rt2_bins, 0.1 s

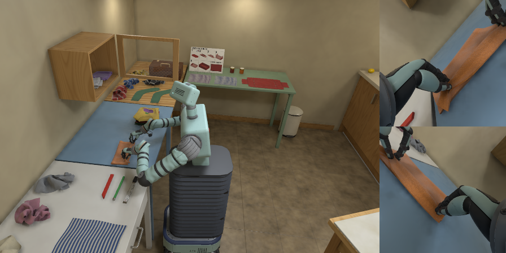R 470 -249 22, 29 13 -95, 94 13 31, 0, tips 10 37 105, 17 36 103, 4 48 109. L 494 -66 24, 30 -10 -95, -92 23 -31, 1, tips 14 -31 106, 18 -45 106, 7 -45 106. Base. Camera 143 1404 1227, -5 -84 -54, -100 3 5

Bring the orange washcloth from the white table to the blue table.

0 128 128 128 128 128 128 255 128 127 129 128 129 128 128 129 128 128 128 128 128 128 128 255 128 130 129 128 128 128 128 128 129 128 128 128
